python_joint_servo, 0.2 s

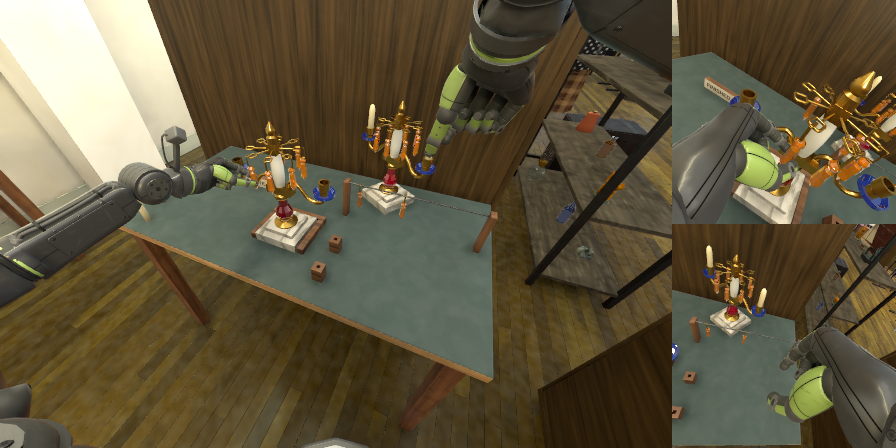R joints 116 23 -72 100 78 -111 106, 463 -53 421, 13 22 -97, 87 -50 0, 19, tips 15 23 124, 15 71 126, 6 43 74, -10 40 66, -22 39 59. L joints 48 71 -44 96 78 -31 71, 597 337 226, 42 -75 -51, -87 -50 1, 5, tips 15 -33 124, 16 -60 125, 7 -45 63, -10 -43 55, -22 -42 51. Torso joints 346. Base. Head 12 42. Camera 104 19 571, 73 15 -67, 21 -98 0
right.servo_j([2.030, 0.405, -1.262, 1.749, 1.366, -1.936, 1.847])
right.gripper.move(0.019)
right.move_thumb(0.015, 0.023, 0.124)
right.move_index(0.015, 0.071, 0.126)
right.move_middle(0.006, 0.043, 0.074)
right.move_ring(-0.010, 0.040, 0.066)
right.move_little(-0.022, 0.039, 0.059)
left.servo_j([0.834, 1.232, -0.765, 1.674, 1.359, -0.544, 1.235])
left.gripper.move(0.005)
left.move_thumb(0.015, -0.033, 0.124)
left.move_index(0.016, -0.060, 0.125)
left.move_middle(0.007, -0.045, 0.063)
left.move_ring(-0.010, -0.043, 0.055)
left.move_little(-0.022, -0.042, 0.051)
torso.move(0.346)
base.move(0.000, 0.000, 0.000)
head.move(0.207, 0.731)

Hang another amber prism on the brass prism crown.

right.move_middle(0.006, 0.044, 0.074)
right.move_ring(-0.010, 0.040, 0.065)
left.gripper.move(0.009)
left.move_thumb(0.015, -0.029, 0.124)
left.move_index(0.016, -0.064, 0.125)
left.move_middle(0.007, -0.044, 0.064)
left.move_ring(-0.010, -0.043, 0.056)
left.move_little(-0.021, -0.041, 0.051)
